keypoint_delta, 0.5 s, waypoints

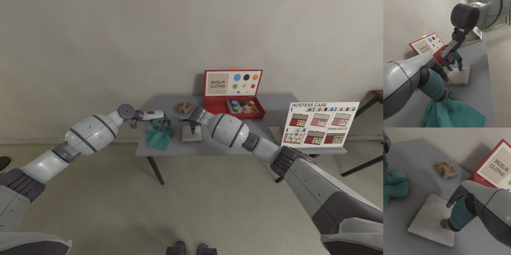R 10 683 605, -2 100 -3, 1 3 100, 24, tips 21 27 153, 22 89 155, 9 54 93. L -166 611 549, 36 93 0, -78 30 -56, 13, tips 22 -34 153, 23 -82 155, 9 -55 93. Base. Head 0 48. Camera 733, 0 74 67, 100 0 0

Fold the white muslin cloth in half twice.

R491518495508501503508499512t500500500i500499500m500500500 L490502485501500505511494504t500499499i500500500m500501500 B500500500 E500500
